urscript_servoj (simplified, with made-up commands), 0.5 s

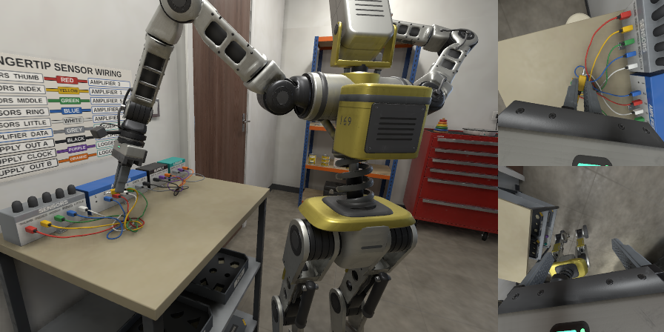R joints 151 47 -108 114 -42 101 -115, 290 -180 442, 0 0 -100, 0 -100 0, 110. L joints 6 133 -77 110 107 -27 103, 87 636 142, -16 28 -95, 87 49 0, 12. Torso joints 463. Base. Camera -596 425 388, 94 -20 -27, -20 -98 4
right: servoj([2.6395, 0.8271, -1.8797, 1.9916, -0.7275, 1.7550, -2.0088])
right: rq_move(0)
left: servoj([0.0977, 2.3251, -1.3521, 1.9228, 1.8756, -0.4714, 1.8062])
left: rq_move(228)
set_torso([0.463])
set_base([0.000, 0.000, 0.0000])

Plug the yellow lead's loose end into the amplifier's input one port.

left: servoj([0.2639, 2.1573, -1.3119, 1.7601, 1.7787, -0.4541, 1.1708])
left: rq_move(255)
